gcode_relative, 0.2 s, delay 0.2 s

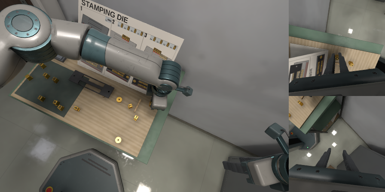R 511 -476 205, 0 1 -100, 61 -79 0, 50. L 610 -155 71, 0 0 -100, -92 -39 0, 15. Base. Camera 381 -155 717, 35 7 -94, 46 -88 10

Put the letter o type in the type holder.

T2 G91 G1 X0.9 Y55.9 Z9.3 A-0.2 B0.8 C7.3 S0.0
